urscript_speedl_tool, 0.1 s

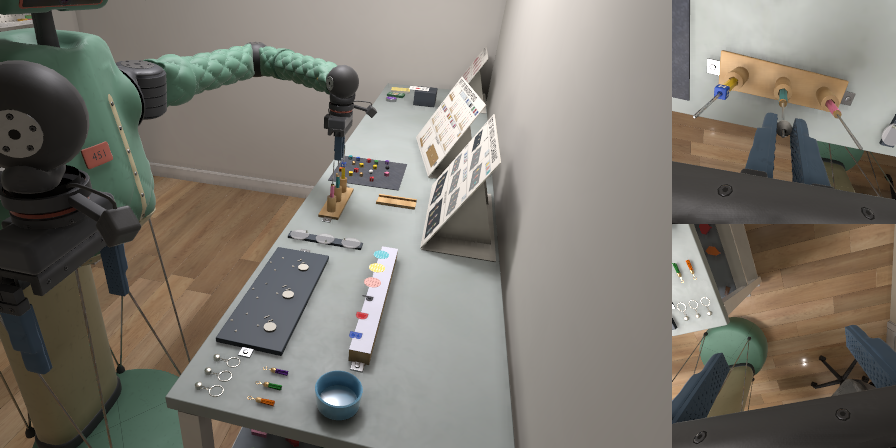R -244 335 387, 0 100 0, -23 0 -97, 110. L 31 508 1333, 0 100 0, -24 0 -97, 15. Base. Camera 1526, 2 48 87, 100 -4 0

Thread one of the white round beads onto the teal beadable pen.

speedl(in_tool([0.000, 0.000, 0.000, 0.00, 0.00, 0.00]), a=5) # right
rq_move(0) # right
speedl(in_tool([0.004, 0.007, 0.024, 0.00, 0.00, 0.00]), a=5) # left
rq_move(234) # left
set_base([0.000, 0.000, 0.00])
